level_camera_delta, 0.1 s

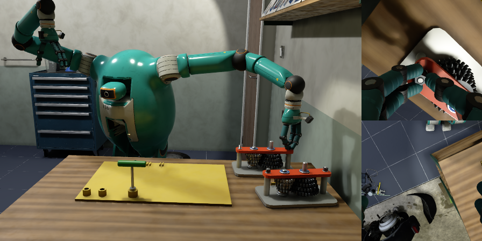R -562 105 1425, 0 100 0, 90 0 -44, 126, tips 0 -75 146, 12 74 147, -12 74 147. L 425 397 1200, 0 100 0, -80 0 -60, 1, tips 0 12 145, 12 -7 146, -12 -6 146. Base. Camera 507, 0 24 97, 100 -1 0

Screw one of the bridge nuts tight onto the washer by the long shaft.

R500500500 L499500500500559500499t500494498i500507497m500504498 B500500500
